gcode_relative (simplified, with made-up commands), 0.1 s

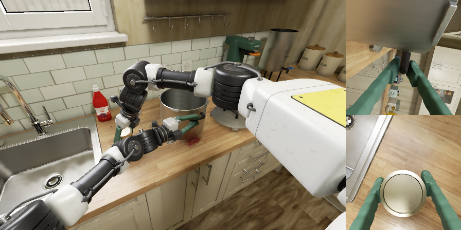R 751 -85 92, 33 23 -92, 56 -83 0, 66. L 630 -383 160, 18 -98 -7, 1 -7 100, 13. Camera 183 -40 589, 72 -37 -59, -46 -89 0

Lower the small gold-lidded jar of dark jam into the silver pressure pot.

T1 G91 G1 X1.6 Y-8.8 Z21.7 A0.1 B-0.7 C-1.6 S56.9
T2 G91 G1 X0.1 Y0.1 Z0.0 A0.0 B0.0 C0.0 S0.0
